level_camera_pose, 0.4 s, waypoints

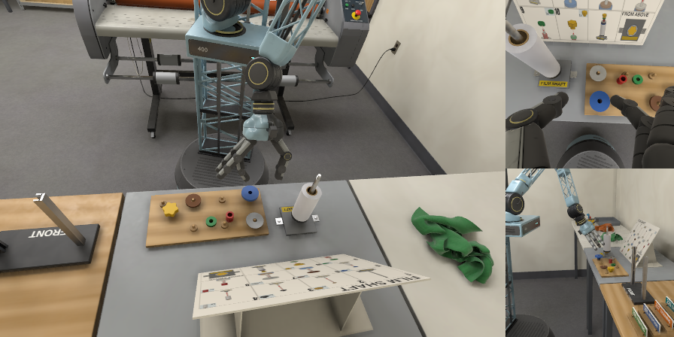R 92 571 477, 9 83 -55, -99 0 -15, 76, tips 0 -51 176, 30 125 157, 0 48 178, -30 125 157. Base. Camera 701, 8 75 65, 99 -11 0
R523643369509583445401500485076t500500500i500500500m500500500r500500500 B500500500

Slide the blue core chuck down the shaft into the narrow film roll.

R515648368505583445400500491077t500499500m500501500r500499500
